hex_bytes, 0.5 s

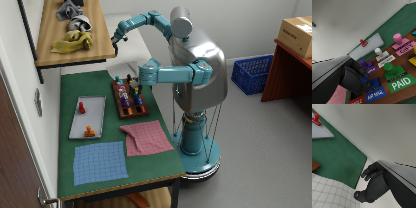R -306 964 1814, 0 100 0, -99 0 -16, 44, tips 15 17 125, 22 76 125, 4 77 125. L -115 1031 1425, -4 100 -3, 88 5 47, 13, tips 15 -32 124, 21 -59 126, 4 -62 125. Base. Camera 1901, 1 61 79, 100 -1 0

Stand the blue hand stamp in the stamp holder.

8008008008008008008B7800800800800800800800800800800800800800800800CD27DB92C85C8127258437F777E820800800800
